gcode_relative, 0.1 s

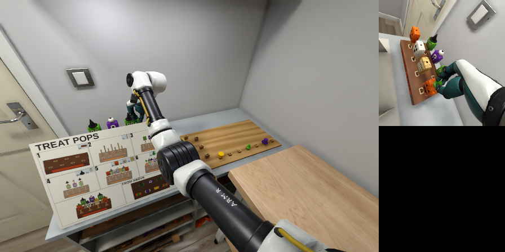R 707 -42 194, 2 2 -100, 72 69 3, 6, tips 16 34 124, 24 56 126, 6 54 125, -10 41 60, -21 40 54. Base. Head -23 33. Camera 116 -37 579, 72 -33 -61, -40 -92 3

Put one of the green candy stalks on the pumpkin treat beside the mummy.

G91 G1 X-0.7 Y-0.3 Z-2.0 A0.0 B0.0 C0.0 S0.0
